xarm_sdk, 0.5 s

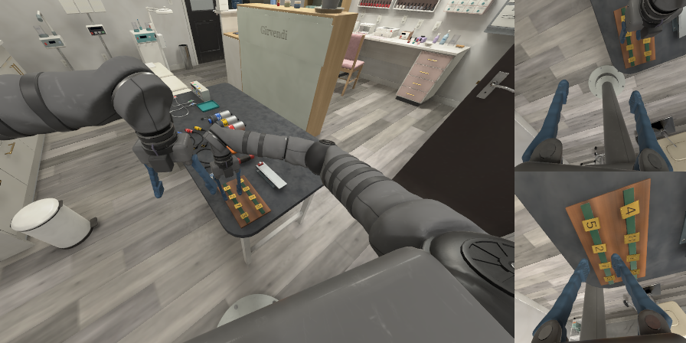R 523 -59 58, -22 -3 -97, 12 -99 0, 46. L 411 64 281, 0 0 -100, -24 -97 0, 124. Camera 95 -25 646, 64 -22 -74, -32 -95 0
right.set_servo_cartesian([523.0, -59.4, 58.1, 180.0, 12.9, 7.0])
right.set_gripper_position(314)
left.set_servo_cartesian([411.0, 64.3, 281.4, 179.9, 0.0, -14.1])
left.set_gripper_position(850)

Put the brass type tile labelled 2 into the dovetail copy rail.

right.set_servo_cartesian([524.4, -60.3, 45.1, 180.0, 12.8, 6.6])
right.set_gripper_position(287)
